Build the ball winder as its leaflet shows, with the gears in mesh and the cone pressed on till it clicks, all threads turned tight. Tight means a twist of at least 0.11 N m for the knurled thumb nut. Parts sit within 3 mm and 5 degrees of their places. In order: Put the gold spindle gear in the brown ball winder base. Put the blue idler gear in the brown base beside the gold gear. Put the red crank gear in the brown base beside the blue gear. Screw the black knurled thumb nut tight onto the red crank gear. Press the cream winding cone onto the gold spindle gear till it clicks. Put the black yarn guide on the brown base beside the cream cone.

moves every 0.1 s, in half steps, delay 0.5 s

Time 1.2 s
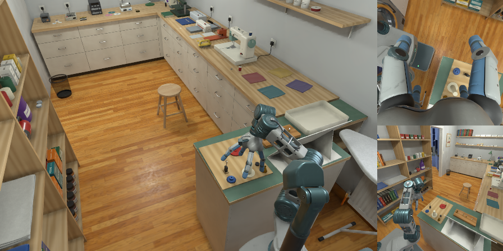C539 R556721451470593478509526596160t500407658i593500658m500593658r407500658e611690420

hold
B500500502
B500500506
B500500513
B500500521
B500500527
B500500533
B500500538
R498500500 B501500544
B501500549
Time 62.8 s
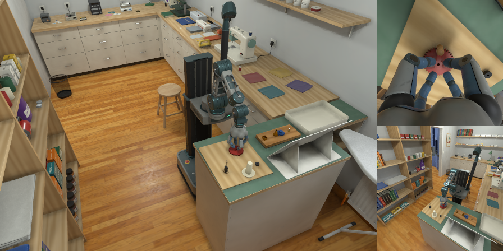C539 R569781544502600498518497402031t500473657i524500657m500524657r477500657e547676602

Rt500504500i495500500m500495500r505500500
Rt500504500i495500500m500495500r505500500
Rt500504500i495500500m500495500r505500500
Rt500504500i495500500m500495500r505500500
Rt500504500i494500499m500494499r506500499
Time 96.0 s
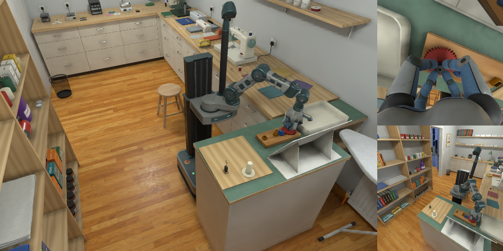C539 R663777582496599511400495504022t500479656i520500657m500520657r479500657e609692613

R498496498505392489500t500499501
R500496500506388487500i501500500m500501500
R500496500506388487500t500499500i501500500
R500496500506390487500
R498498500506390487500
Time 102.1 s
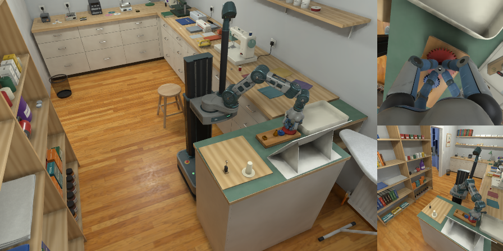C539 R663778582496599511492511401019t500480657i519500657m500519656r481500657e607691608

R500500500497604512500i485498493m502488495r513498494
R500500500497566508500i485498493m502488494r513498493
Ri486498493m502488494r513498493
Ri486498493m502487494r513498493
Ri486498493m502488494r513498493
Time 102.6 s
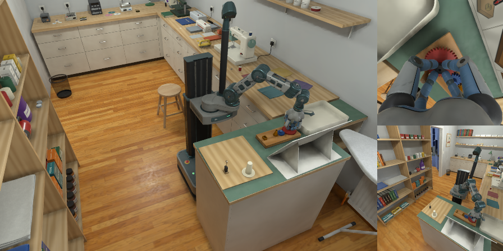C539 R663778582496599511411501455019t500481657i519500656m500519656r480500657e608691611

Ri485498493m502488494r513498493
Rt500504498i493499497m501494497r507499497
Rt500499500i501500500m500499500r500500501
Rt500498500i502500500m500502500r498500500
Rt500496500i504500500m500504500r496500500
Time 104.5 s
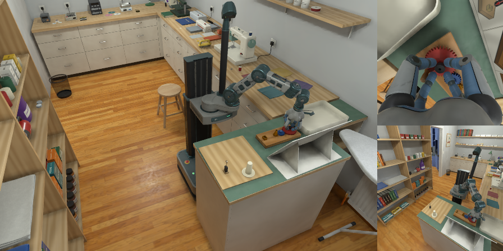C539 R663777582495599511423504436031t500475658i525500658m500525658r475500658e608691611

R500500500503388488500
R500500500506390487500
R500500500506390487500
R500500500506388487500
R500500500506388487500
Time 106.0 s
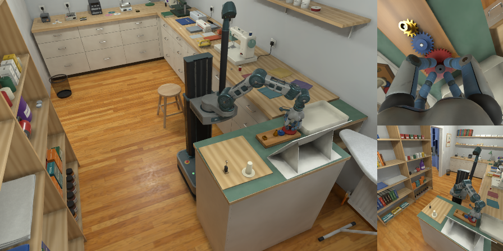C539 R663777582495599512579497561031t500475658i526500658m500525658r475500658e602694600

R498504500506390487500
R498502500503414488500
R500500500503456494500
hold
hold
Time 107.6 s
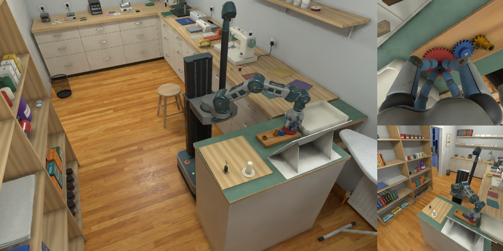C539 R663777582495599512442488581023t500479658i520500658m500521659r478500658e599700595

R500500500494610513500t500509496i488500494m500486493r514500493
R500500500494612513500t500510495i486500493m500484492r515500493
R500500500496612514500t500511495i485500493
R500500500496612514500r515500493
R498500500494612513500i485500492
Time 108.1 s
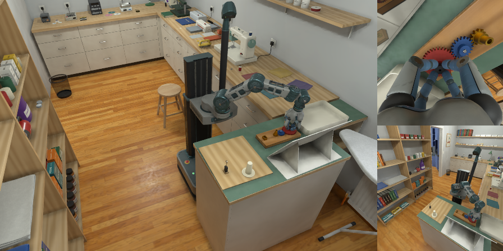C539 R663778582496599512462488592020t500480657i519500657m500520658r480500658e600699596

R498500500494612513500i484500492
R498500500496610514500
R498500500496610514500
R498500500496612516500
R498500500496612516500
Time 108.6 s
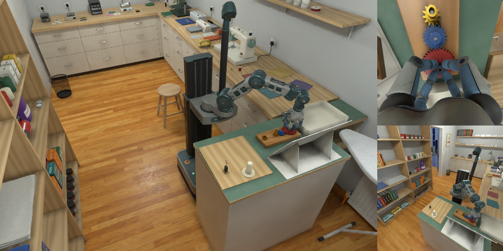C539 R663778582496599512560493580019t500481657i519500658m500519657r481500657e601695599

R498500500496612514500
R498500500496612514500
R498500500496610514500
R498500500496610514500
R498500500494612513500
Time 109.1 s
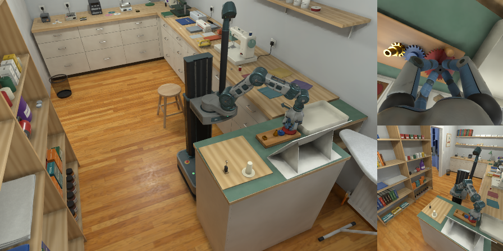C539 R663778582496599511599505490019t500481657i519500658m500519657r481500657e603692603

R498500500496612514500i484499492m500486494
R498500500496612514500
R498500500496610514500
R498500500496610514500
R498500500496612514500
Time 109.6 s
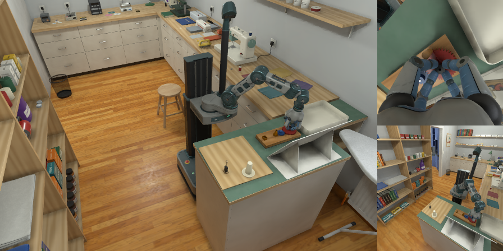C539 R663778582496599511542512410019t500480658i519500657m500518657r481500657e605691606

R498500500494612513500
R498500500494612513500
R500500500494612513500
R500500500497586510500i485499492m501486493r515499492
R500500500500542504500i485499492m501486493r515499492
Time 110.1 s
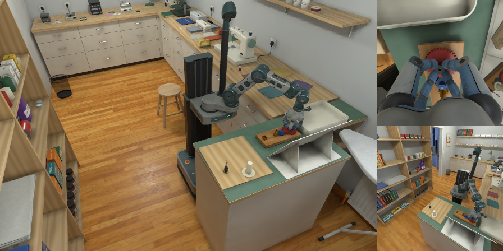C539 R663778582496599511444507418019t500480658i519500657m500518657r480500658e607691609

Ri485499492r515499492
R498500500500500500500t500509496i488499494m501488494r513499494
Rt500507497i490499496m501490496r511499495
Ri490499496r511499495
Rt500506497i492499496m500492496r509499496
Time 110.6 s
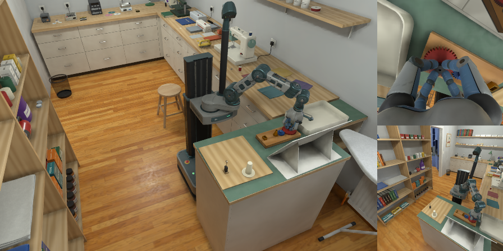C539 R663778582495599511400495500019t500481657i519500657m500519657r480500658e609692612

Rt500502499i497500499m500497499r503500499
Rt500499500i501500500m500501500r499500500
Rt500497500i503500500m500503500r497500500
Rt500495500i505500500m500505500r495500500
hold
Rt500498500i502500500m500503500
Ri501500500
R502500500500494500500i501500500r500500499
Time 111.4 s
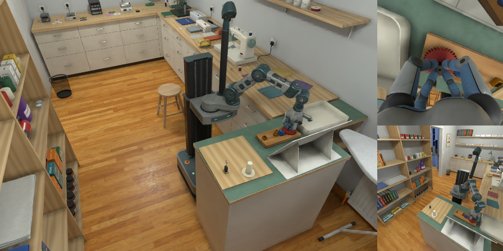C539 R663778582496599511400495505021t500479658i520500657m500520658r479500658e609692613

R502498500503456494500m500501500
R500498500503414490500
R498498500505392489500
R500496500506390487500
R500496500506390487500
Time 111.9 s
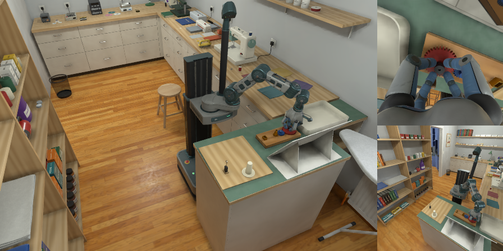C539 R663778582496599511400495505031t500475658i524500657m500525658r474500658e609692612

R498496500506390487500
R500498500505390489500
R500500500505390489500
R500500500506390487500
R498500500506390487500
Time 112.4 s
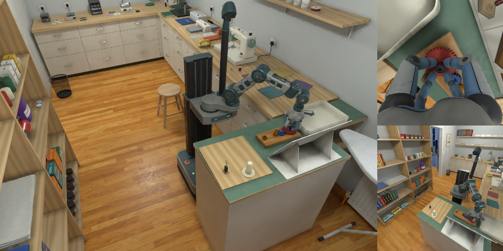C539 R663777582495599511422504437031t500475658i525500657m500525658r475500657e608691610

R498500500506390487500
R500500500506390487500
R500498500506390487500
R500498500505390489500
R500500500503390488500
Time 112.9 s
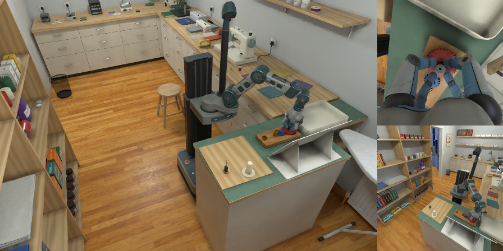C539 R663777582495599511513512402032t500475658i525500657m500525658r475500657e606691607

R500502500504390486500
R498500500506390487500
R498500500505390489500
R500500500505390489500
R500500500506390487500
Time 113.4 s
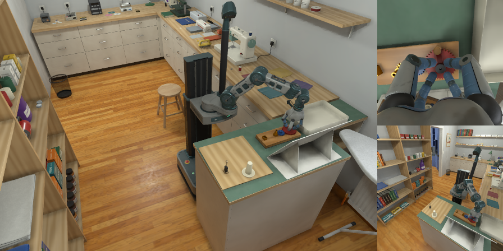C539 R663777582496599512591509461032t500475658i525500657m500525658r475500657e604692603

R500500500506390487500
R500500500506390487500
R500502500504390486500
R498504500504390486500
R498504500506390487500
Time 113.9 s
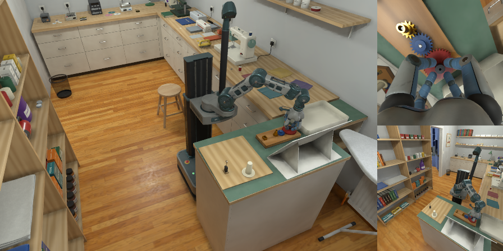C539 R663777582495599511582497557032t500475658i525500657m500525658r475500657e602694600

R500504500505396489500
R500502498503434492500
hold
hold
R500500500t500505500i496500500m500495500r504500500
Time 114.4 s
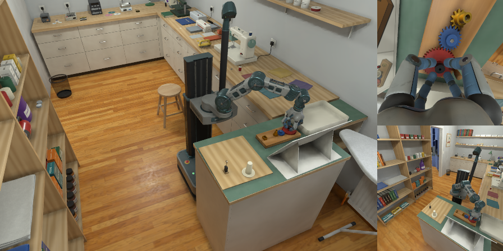C539 R663777582496599511493489599032t500475658i525500657m500525658r475500657e600697597

hold
R500500500500500500500t500505500i496500500m500494500r504500500
Rt500501500i496500500m500494500r505500500
Ri496500500m500499499r499500500
Rt500502499i499500500m500497499r501500499
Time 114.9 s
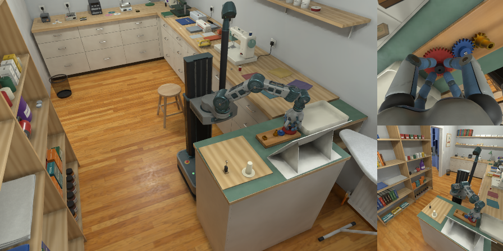C539 R663778582496599512446488583031t500475658i525500657m500525658r475500657e599700595

Rt500507497i495500497m500492496r507500496
Rt500509496i490500495m500486494r513500495
R500500500500508500500m500487494
R500500500497544506500r511500496
R500500500497582510500
R500500500495602511500m500487494r511500495
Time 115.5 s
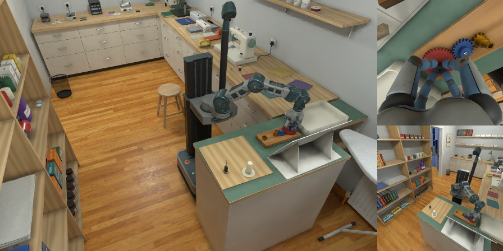C539 R663778582496599512446488583023t500479658i520500658m500521658r478500657e599700595

R500500500494606513500t500509496i488500494m500485493r513500494
R500500500494606513500t500510495i487500493m500484492r514500493
R500500500496606514500i486500493m500483492
R498500500497606512500
R498500500494606513500m500484492
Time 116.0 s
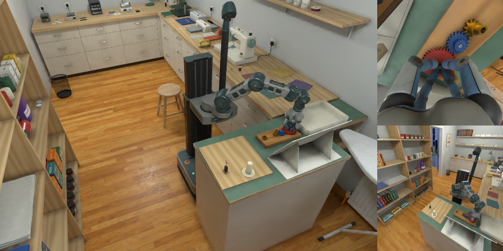C539 R663778582496599512484488598020t500480657i519500657m500520658r480500657e600698596

R498500500494606513500
R498500500496606514500
R498500500496606514500
R498500500496606514500
R498500500496606514500
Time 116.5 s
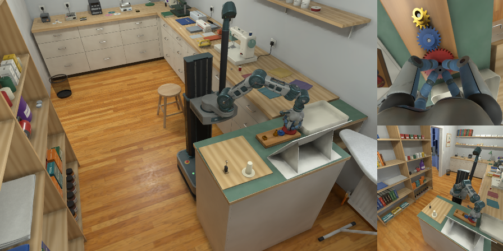C539 R663778582496599512573495568020t500480657i519500657m500519658r481500656e602694599

R498500500496606514500
R498500500496606514500
R498500500496606514500i485500492
R498500500496604514500
R498500500496604514500
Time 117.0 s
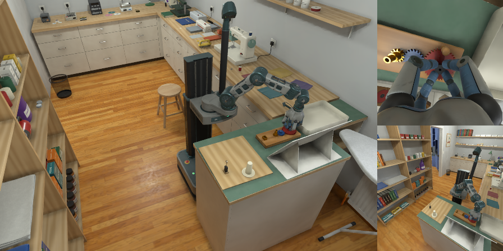C539 R663778582496599511597506477019t500480657i520500657m500519657r481500656e603692603

R498500500496606514500
R498500500495606511500m501486493
R498500500495606511500
R498500500497600512500
R498500502499564508500
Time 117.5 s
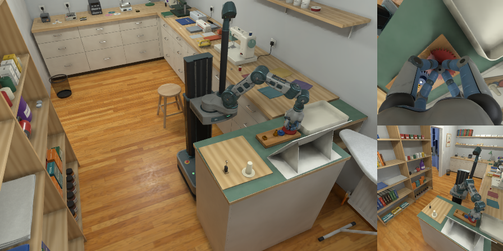C539 R664778582496599511534512407019t500480657i519500657m500518657r481500656e606691606

R500500502500524504500t500510496i488499494m501489495r511499495
Rt500508497i490499495m501490496r509499496
Rt500509496i488499494m501489495r511499495
Rt500510496i487499493m501487494r513499494
Rt500505498i493499497m500493497r506499497
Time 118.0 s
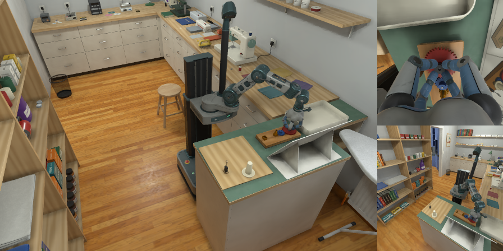C539 R663778581496599511446507416019t500480657i519500656m500518657r480500657e607691609

Rt500499500i500500501m500499500r499500500
Rt500498500i502500500m500502500r498500500
Rt500496500i504500500m500504500r496500500
hold
Rr498500500
Rt500499500m500503500r499500500
Rt500499500i501500500r499500500
R500498500500482496500i501500500
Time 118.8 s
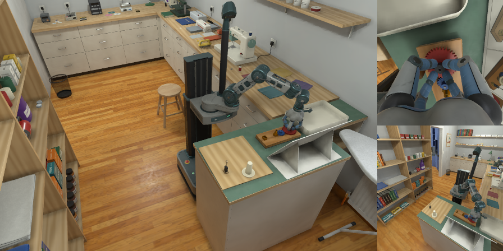C539 R663778582495599511442506419023t500478657i521500657m500520657r479500657e608691610

R500498500503448494500i502500500m500501500
R500496500503424492500
R500496498503414490500
R498498500505414489500i500500501
R498500500505414490500
R500502500503414490500
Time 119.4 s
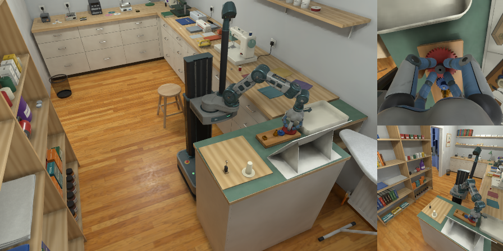C539 R663778582496599511451508413031t500475657i524500657m500525657r475500657e607691610

R500504500503414490500r499500501
R498504500503434492500
R498502500502468496500
hold
hold
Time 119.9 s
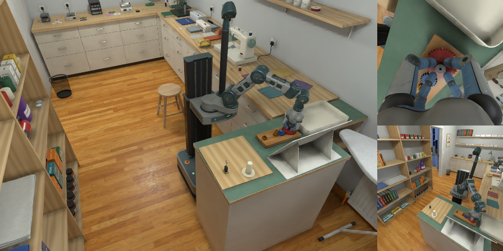C539 R663778582495599511527512404031t500475657i525500658m500525657r475500657e606691607

Rt500505500i494500500m500495500r506500500
R500500500500500500500
Rt500505500i494500499m500495500r506500499
Rt500505500i499500499m500495500r506500499
Rt500501500i498500499m500499500r501500500
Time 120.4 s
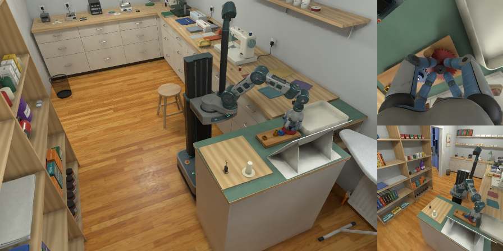C539 R663778582496599511561512422031t500475657i525500658m500525657r474500658e605691605

Rt500503498i492500497m500493497r507500497
Rt500507496i486500494m500488494r511500494
hold
R500500500500520502500i488500495
R500500500497554506500t500507497i487500494m500488494r512500495
R500498500497578510500t500508496i485500493m500486493r513500494
R500500498497588512500t500509496i483500492m500484492r515500493
R500500498497590510500t500508496i486500493m500486493r513500493
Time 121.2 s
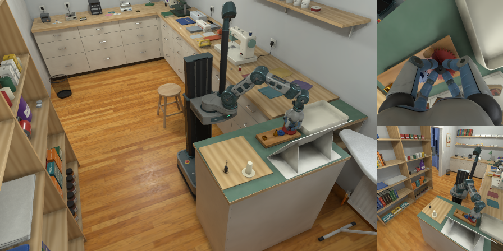C539 R663778582496599511561512422020t500480657i520500658m500520658r481500657e605691605

R498500500495588510500t500507497i489500495m500490495r511500495
R498500500495588510500
R500500500497590512500i487500494m500488495r513500494
R500500498497570510500t500509496i484500492m500485493r514500493
R498500498498534504500i483500492m500485493r515500493
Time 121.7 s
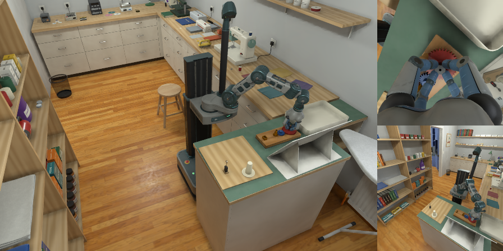C539 R663778582495599512516512402019t500481657i519500657m500519657r481500657e606692607

R498500500500510500500t500508497i487500494m500489495r513500494
R498500500500502500500t500509496i486500493m500488494r514500493
Ri485500492m500487493r515500492
hold
Rt500507497i488500495m500490496r511500495
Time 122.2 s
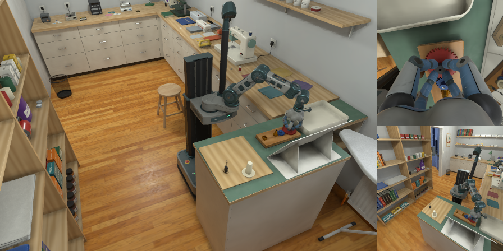C539 R663778582495599512444507418019t500481657i519500657m500519657r481500657e608691609

Rt500502499i496500499m500497499r504500499
Rt500499500i501500500m500501500r499500500
Rt500497500i503500500m500503500r497500500
R500500500t500496500i504500500m500505500r495500500
Rm500504500
Ri503500500m500502500r497500500
